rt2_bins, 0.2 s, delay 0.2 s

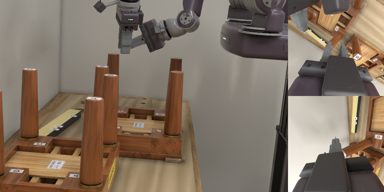R 476 80 1191, 89 -14 -44, -44 0 -90, 0. L 469 214 1204, 6 -28 -96, -29 91 -28, 29. Base. Camera 337 1662 1391, 4 -97 -22, -100 -6 6

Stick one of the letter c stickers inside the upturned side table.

0 128 128 128 128 128 128 255 128 128 128 128 128 128 176 127 94 128
